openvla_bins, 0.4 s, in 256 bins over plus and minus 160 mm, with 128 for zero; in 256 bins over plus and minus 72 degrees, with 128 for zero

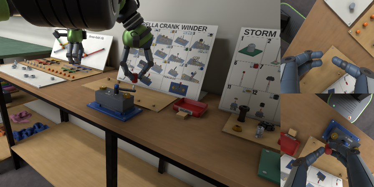R -15 -61 614, -6 92 38, -100 -3 -7, 9, tips 0 -14 145, 12 12 146, -12 13 146. L -261 -125 797, -5 93 38, 1 -38 93, 20, tips 0 19 130, 12 -18 130, -12 -18 130. Base. Camera 302, 5 -93 -37

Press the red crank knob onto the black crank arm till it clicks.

127 136 128 129 128 129 0 128 128 128 128 128 128 128 128 128 128 128 128 128 128 128 40 128 128 128 128 128 128 128 128 128 128 128 128
